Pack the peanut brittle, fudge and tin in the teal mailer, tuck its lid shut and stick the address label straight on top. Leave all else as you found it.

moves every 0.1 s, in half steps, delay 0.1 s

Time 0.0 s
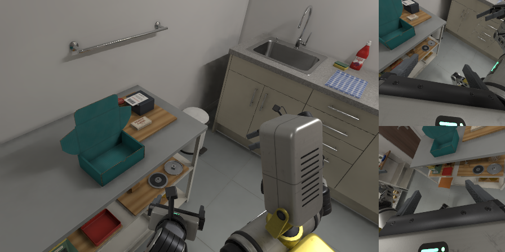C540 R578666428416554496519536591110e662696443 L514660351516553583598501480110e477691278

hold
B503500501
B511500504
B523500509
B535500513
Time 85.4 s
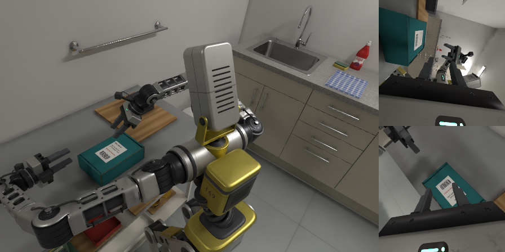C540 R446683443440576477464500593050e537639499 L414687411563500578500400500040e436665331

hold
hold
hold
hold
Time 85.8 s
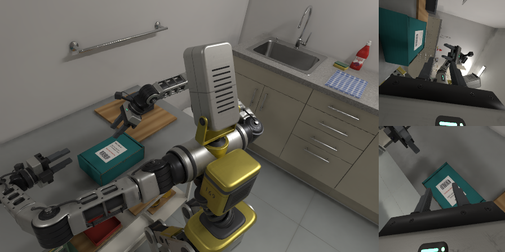C540 R446683443440576477464500593050e537639499 L414687411563500578500400500040e436665331

hold
hold
hold
hold
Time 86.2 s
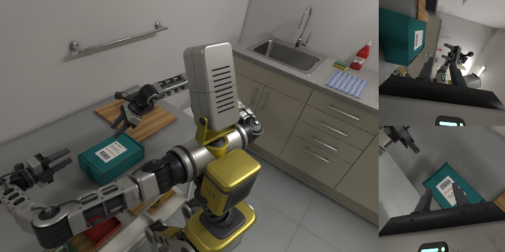C540 R446683443440576477464500593050e537639499 L414687411563500578500400500040e436665331

done
